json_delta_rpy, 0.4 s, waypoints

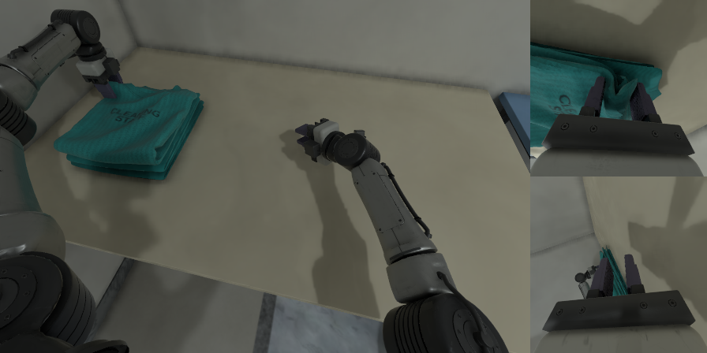R 589 333 65, 12 91 -41, -5 -40 -91, 21. L 283 846 76, 0 0 -100, 76 65 0, 42. Base. Head 49 54. Camera 208 55 518, 38 44 -81, 75 -66 0

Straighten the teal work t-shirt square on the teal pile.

{"right": {"position": {"x": 0.9, "y": -0.7, "z": 0.3}}, "left": {"position": {"x": 0.0, "y": 0.0, "z": -2.0}, "rotation": {"roll": 0.0, "pitch": 0.0, "yaw": 0.4}, "grip": 0.28}}
